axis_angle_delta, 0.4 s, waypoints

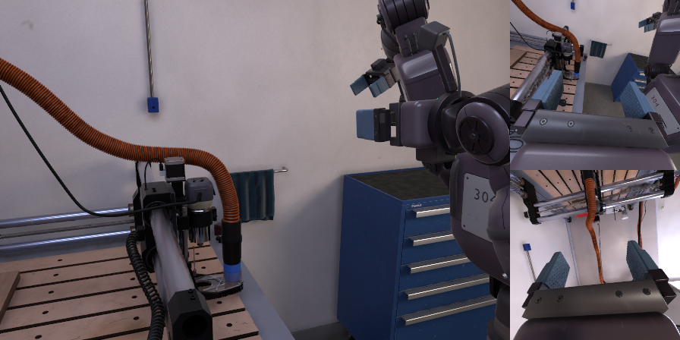R 150 -511 622, 84 -1 -54, 2 100 0, 94. L 500 98 613, -4 -99 -11, -100 4 4, 94. Camera 867 565 685, -31 -92 -24, -95 32 -1

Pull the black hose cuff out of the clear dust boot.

right position: 0.3 0.0 -1.0; rotation: 0.30 0.95 -0.02 0.5
left position: 0.3 0.0 -1.2; rotation: 0.29 0.96 0.01 0.5
